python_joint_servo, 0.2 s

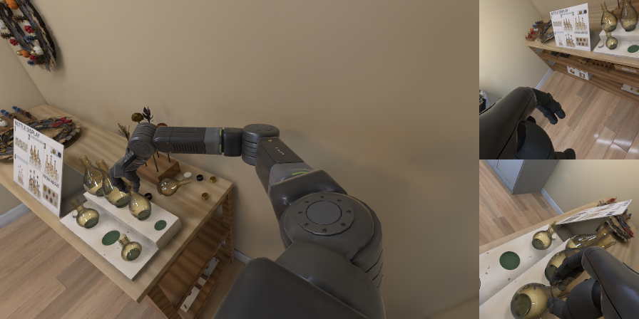R joints 68 50 -69 87 68 -56 13, 575 -251 1000, 0 0 -100, 92 40 0, 14, tips 15 33 124, 24 61 125, 7 63 125, -10 43 56, -22 42 51. L joints 112 80 -86 108 97 -76 8, 421 361 1224, 0 -1 -100, -92 38 0, 44, tips 15 -17 124, 24 -77 125, 6 -76 125, -10 -40 66, -21 -39 59. Torso joints 386. Base. Head -57 40. Camera 37 -71 1489, 42 -65 -64, -84 -54 0
right.servo_j([1.183, 0.867, -1.213, 1.512, 1.184, -0.975, 0.226])
right.gripper.move(0.014)
right.move_thumb(0.015, 0.033, 0.124)
right.move_index(0.024, 0.061, 0.125)
right.move_middle(0.007, 0.063, 0.125)
right.move_ring(-0.010, 0.043, 0.056)
right.move_little(-0.022, 0.042, 0.051)
left.servo_j([1.953, 1.391, -1.501, 1.888, 1.698, -1.326, 0.143])
left.gripper.move(0.044)
left.move_thumb(0.015, -0.017, 0.124)
left.move_index(0.024, -0.077, 0.125)
left.move_middle(0.006, -0.076, 0.125)
left.move_ring(-0.010, -0.040, 0.066)
left.move_little(-0.021, -0.039, 0.059)
torso.move(0.386)
base.move(0.000, 0.000, 0.000)
head.move(-1.000, 0.690)

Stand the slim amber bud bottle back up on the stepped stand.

right.servo_j([1.181, 0.866, -1.214, 1.510, 1.184, -0.973, 0.225])
right.gripper.move(0.016)
right.move_thumb(0.015, 0.032, 0.124)
right.move_index(0.024, 0.062, 0.125)
right.move_ring(-0.011, 0.042, 0.056)
right.move_little(-0.021, 0.041, 0.051)
left.move_ring(-0.010, -0.040, 0.065)
